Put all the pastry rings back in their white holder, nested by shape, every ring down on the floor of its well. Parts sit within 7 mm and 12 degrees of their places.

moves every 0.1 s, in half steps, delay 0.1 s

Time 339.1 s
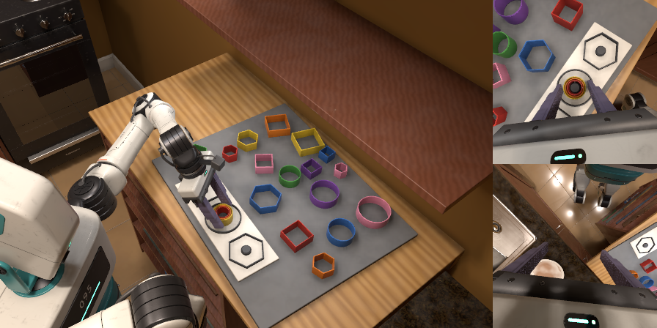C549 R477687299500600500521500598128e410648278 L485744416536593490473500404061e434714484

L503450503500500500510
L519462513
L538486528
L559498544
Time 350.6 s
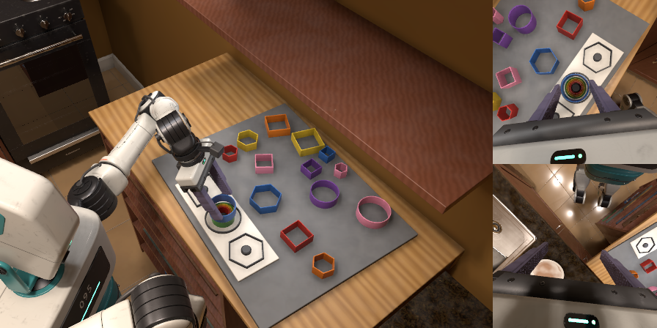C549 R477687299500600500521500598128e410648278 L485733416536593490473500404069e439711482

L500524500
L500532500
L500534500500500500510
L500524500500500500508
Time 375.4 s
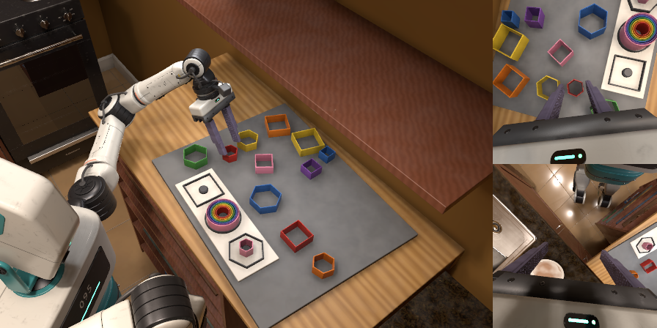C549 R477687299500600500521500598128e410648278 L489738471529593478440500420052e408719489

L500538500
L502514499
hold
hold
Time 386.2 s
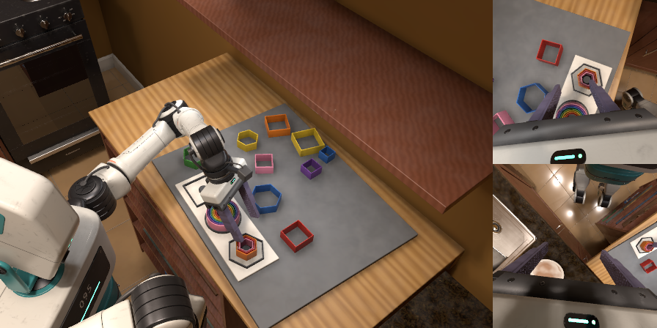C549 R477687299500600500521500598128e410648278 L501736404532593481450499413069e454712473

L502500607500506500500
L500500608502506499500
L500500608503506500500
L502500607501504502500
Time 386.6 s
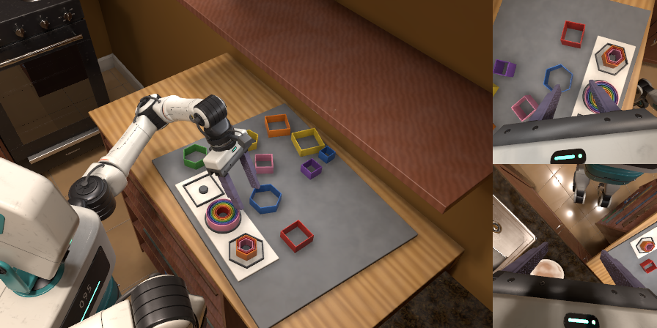C549 R477687299500600500521500598128e410648278 L501736431531593479445500416069e432715485

L502502607500504500500
L500500608502506499500
L500500608502506499500
L502500607503506500500e478504505
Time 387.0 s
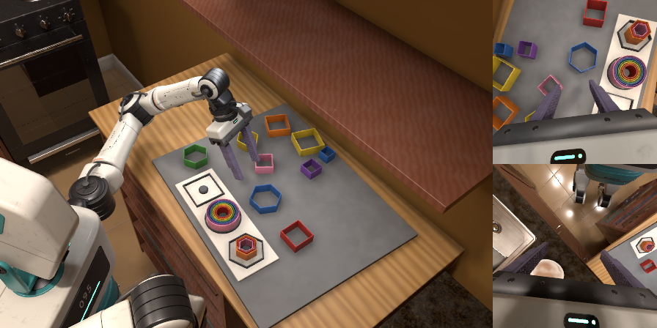C549 R477687299500600500521500598128e410648278 L501736454530593477442499419069e421716487

L502500607503506500500e491506502
L502500604502506499500e498502501
L501502597502504499500e503500500
L501508575503504500500
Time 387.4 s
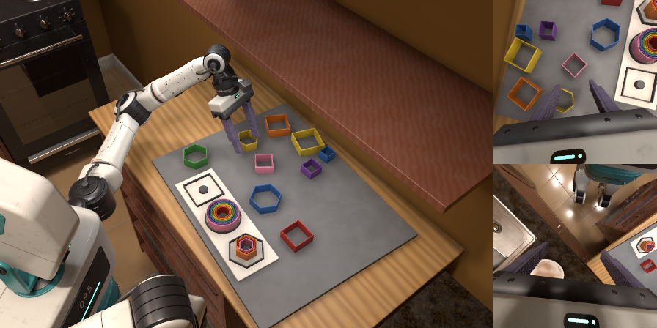C549 R477687299500600500521500598128e410648278 L501736477529593476438499421069e420717488

L502514551
L502510527
hold
hold
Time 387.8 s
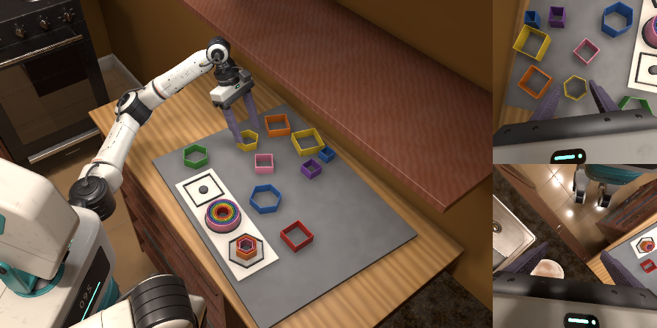C549 R477687299500600500521500598128e410648278 L502738485529593477437500422069e420716488

hold
hold
L500528500
L500552500500500500487
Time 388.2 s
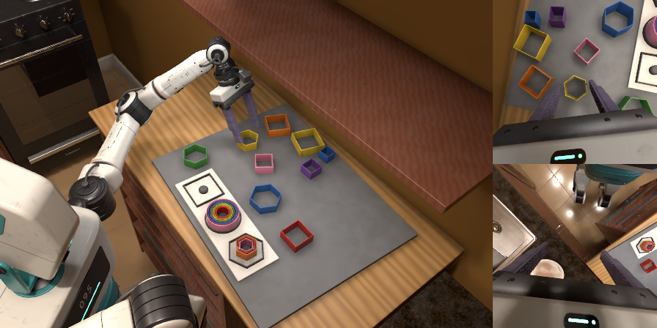C549 R477687299500600500521500598128e410648278 L502739484529593477437500422069e420716488

L500538500
L500514500
hold
hold
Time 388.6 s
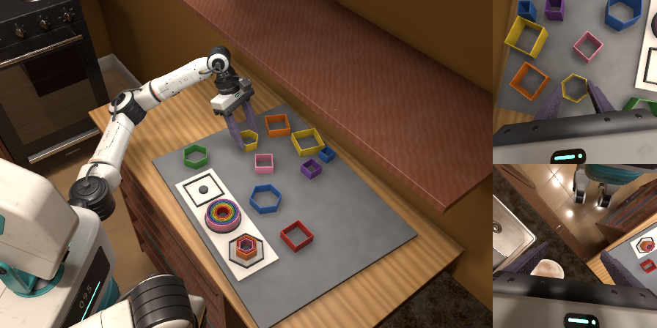C549 R477687298500600500521500598128e410648278 L502745484529593477437500422058e416717488

hold
hold
L499480498
L499454496
L501438483
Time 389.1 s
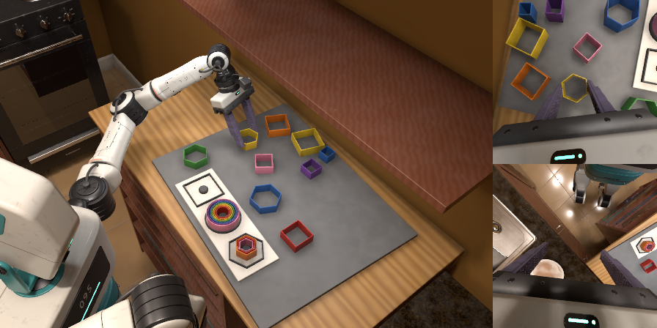C549 R477687299500600500521500598128e410648278 L502741484529593477437500422058e419716488

L501438465500498500500
L501462436500496500500
L498488412500496500500
L498500396500494500500
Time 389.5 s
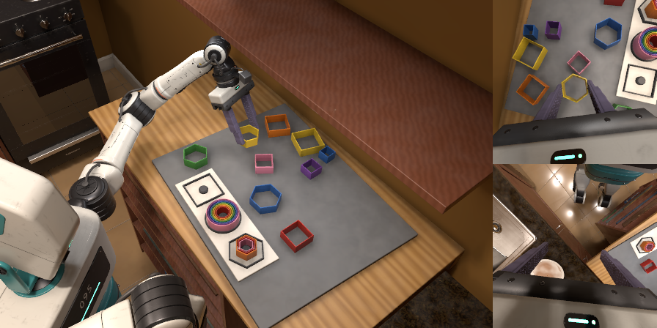C549 R477687299500600500521500598128e410648278 L502732471530593478439501421058e423716487

L498500391498494501500
L498500388497494500500
L498500388497494500500
L498500388498496501500
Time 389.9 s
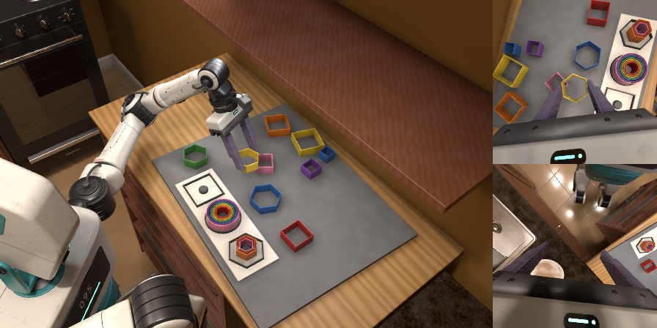C549 R477687299500600500521500598128e410648278 L501732447531593480444501417058e427716486

L498500388498496501500e548494482
L498502388497494500500e551488480
L498500388497494500500
L498500391500494500500
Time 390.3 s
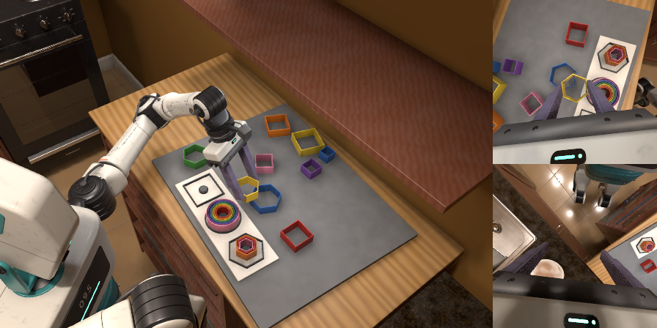C549 R477687299500600500522500598128e410648278 L501732422532593481447500415058e440713481

L500500392500494500500
L499498395497494500500
L499500401497496500500
L499504422498496501500e550482457
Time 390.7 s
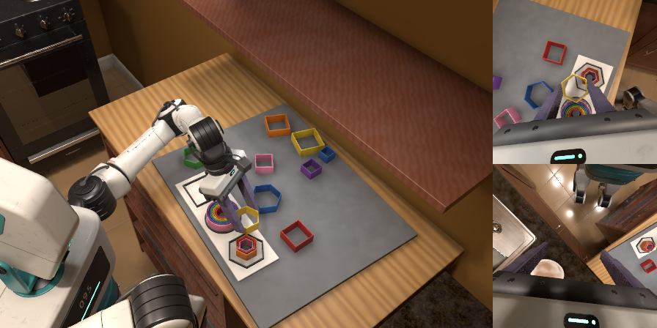C549 R477687299500600500521500598128e410648278 L500732399533593482451500413058e457710470

L498508446
L499504472
L501502492499500498500
hold
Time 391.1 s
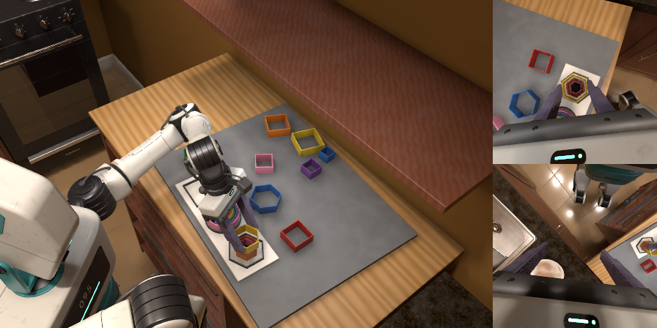C549 R477687299500600500521500598128e410648278 L500733391532593482452500412058e462708466

hold
L500508500
L500518500
L500524500
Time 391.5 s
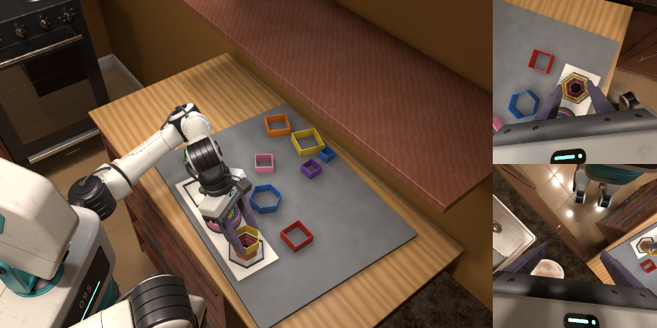C549 R477687299500600500521500598128e410648278 L500735391533593482452500412058e461709466

L498528501
L500534500
L500534500501500502509
L500524500
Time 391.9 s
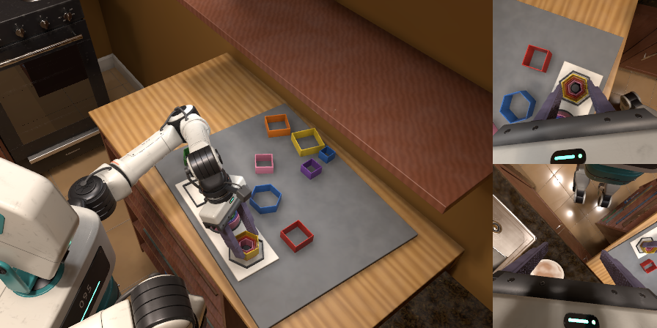C549 R477687299500600500521500598128e410648278 L500741391533593482452500412058e460711468

L500510500
hold
hold
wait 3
L500472500
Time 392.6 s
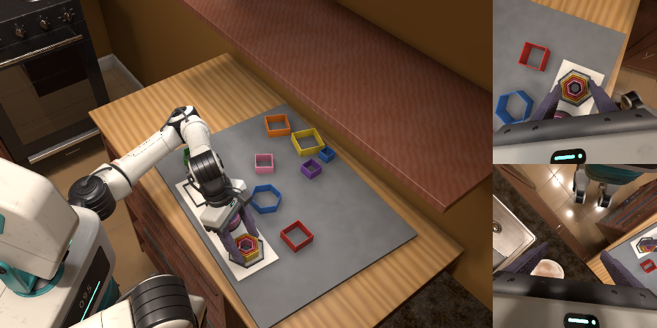C549 R477687299500600500521500598128e410648278 L500743391532593483452500412067e460712468

L498450504500500500510
L490462519
L483488538500498500500
L471498562
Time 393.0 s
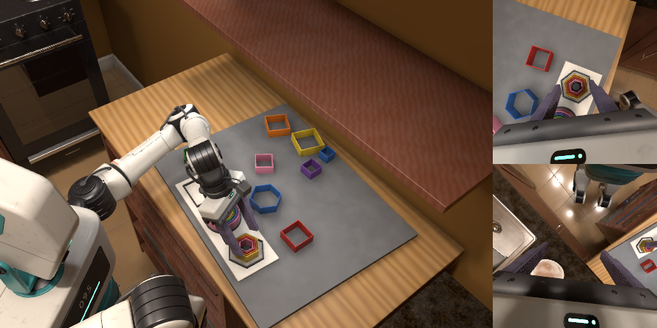C549 R477687298500600500521500598128e410648278 L499736394532593483452500412077e458710470

L463500579500498500500
L458500586
L457502588500498500500
L458502589
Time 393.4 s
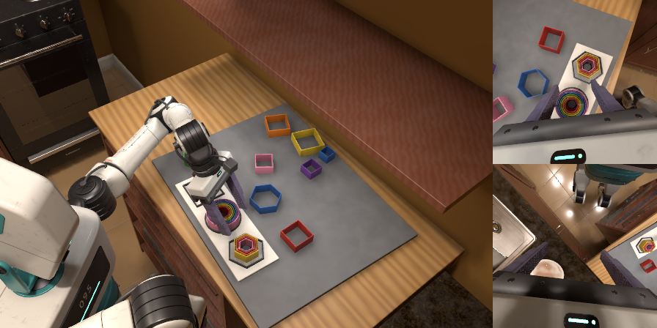C549 R477687299500600500521500598128e410648278 L491736411533593483454500411077e438714482

L458500589501498502500
L458500589501498502500
L458500589e402518518
L458500589500498500500e406522507
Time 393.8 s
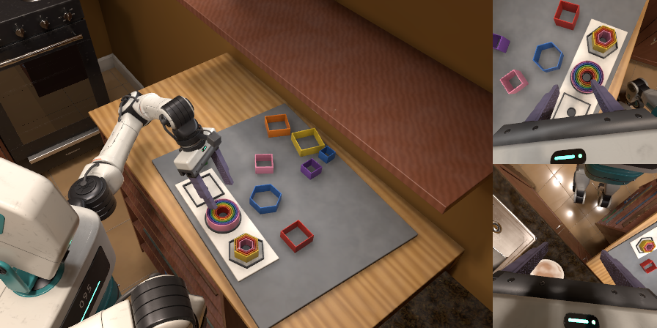C549 R477687299500600500521500598128e410648278 L481736431533593483455500411077e414717488

L458500589e412522499
L458500589501498502500e407508496
L458502589501496502500e400488488
Re499500498 L458502586e401476480
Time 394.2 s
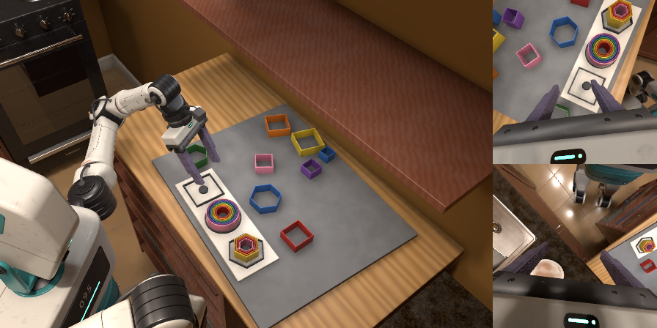C549 R477687299500600500521500598128e410648278 L473736449534593483456499410077e398720488

L463500579e415468475
L471506564e438484480
L480514544
L490512522
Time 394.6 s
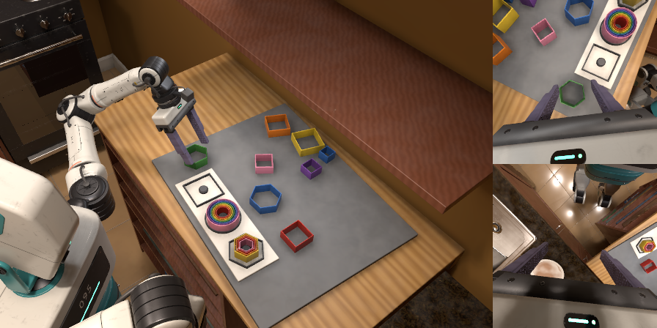C549 R477687298500600500522500598128e410648278 L465737466534593483457499410077e380715484

L495504507501498502500
L500500500
hold
hold
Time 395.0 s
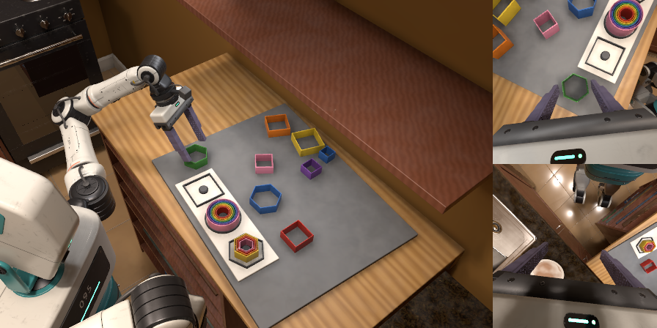C549 R477687299500600500521500598128e410648278 L463738469533593484457500410077e378716483

hold
L500526500
L501550502500500500487
L501538502
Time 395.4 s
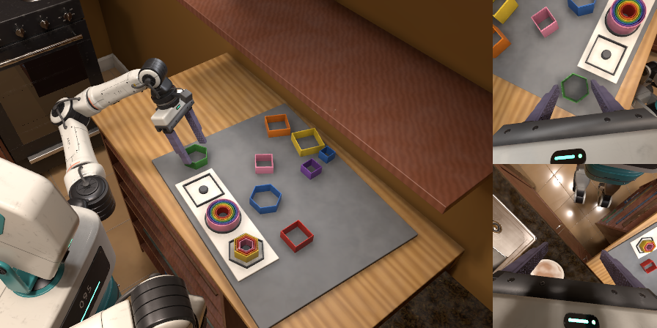C549 R477687299500600500521500598128e410648278 L464744469533593484457500410077e375717482

L500514500
hold
hold
hold
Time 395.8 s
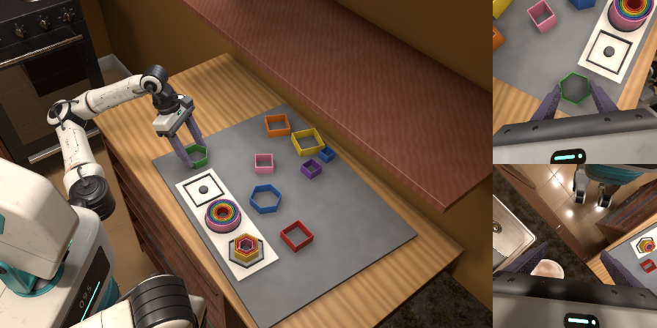C549 R477687299500600500521500598128e410648278 L464746469533593484457500410067e375718481

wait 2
L500476500
L500452497
L507440486e521470509
L514442470e526462509
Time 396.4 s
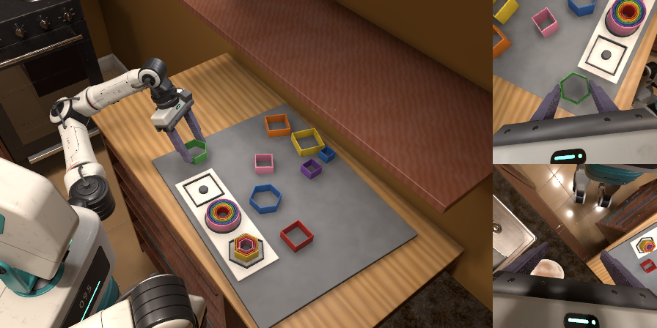C549 R477687299500600500521500598128e410648278 L464737468533593484457500409067e378714483

L527464445500502500500e536468511
L537488426e547482515
L542500414
L542502408499502498500
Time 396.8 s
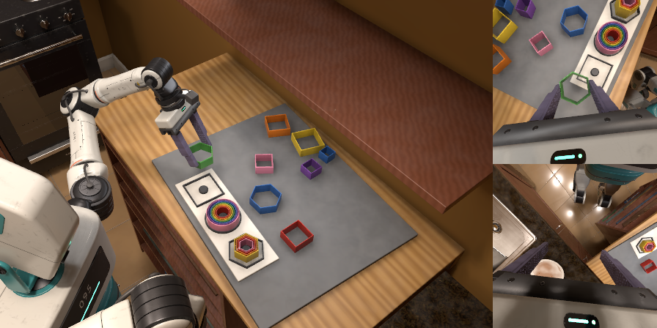C549 R477687299500600500521500598128e410648278 L470732455533593484457500410067e385709485

L544500407499504498500
L545500408
L544502407e639530505
L542500408497502500500
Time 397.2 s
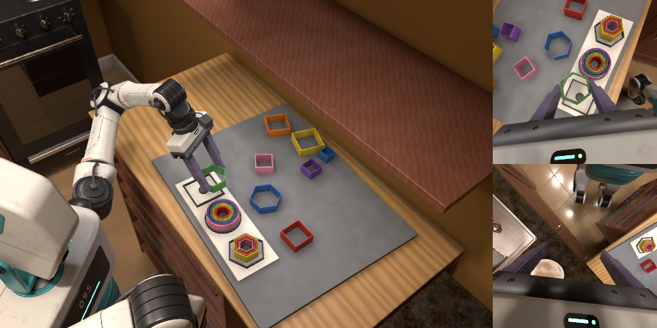C549 R477687299500600500521500598128e410648278 L480733435533593484455501410067e405708488

L545500408e679560462
Re499496498 L547500407500502500500e657538444
Re500502500 L544498404500504500500e621504441
Re503504503 L541498407e591482443
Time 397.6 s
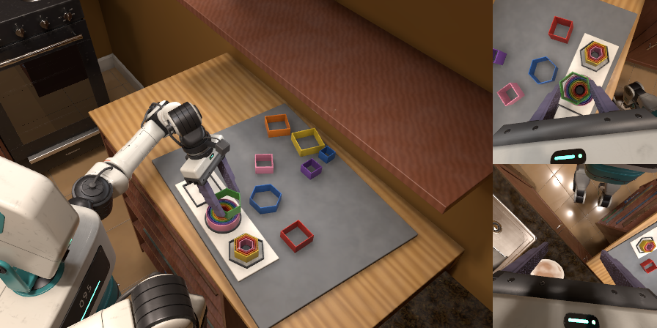C549 R477687299500600500522500598128e410648278 L491733412532593483454500411067e448718477

L541500412499502498500e568472450
L539500419499502498500e552466456
L530504434e535468464
L522508452499502498500e520476477
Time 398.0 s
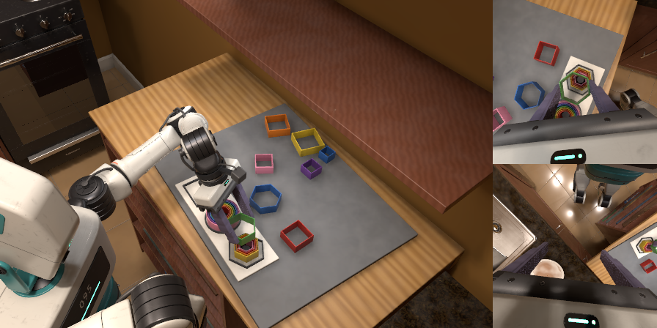C549 R477687298500600500521500598128e410648278 L499733394532593483453501412067e461711466

L512506477
L502502493
L500500500
hold
